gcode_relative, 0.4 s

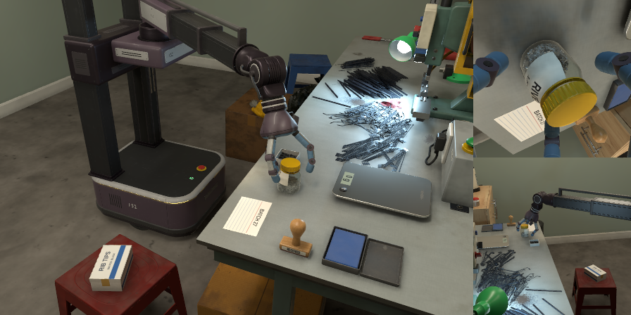R 812 -609 769, 35 -29 -89, 70 -56 45, 92, tips 0 -54 147, 46 27 147, -47 27 147. Camera 1039 -1441 1302, -35 79 -50, 91 40 1

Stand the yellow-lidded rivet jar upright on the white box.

G91 G1 X0.0 Y0.0 Z0.0 A0.0 B0.0 C0.0 S77.7
M100 (thumb) 0.0 4.8 0.0
M100 (index) -3.5 -1.6 0.0
M100 (middle) 3.5 -1.9 0.0
